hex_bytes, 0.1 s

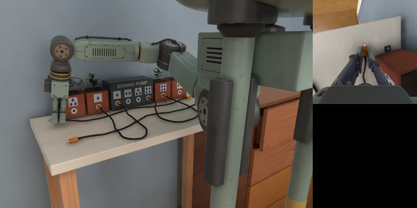R -348 281 806, -22 96 15, -34 -21 92, 13. Base. Camera 315, 0 28 96, 100 1 0

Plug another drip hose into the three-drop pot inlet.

7FF7E37BB7C18598DEFFF800800800
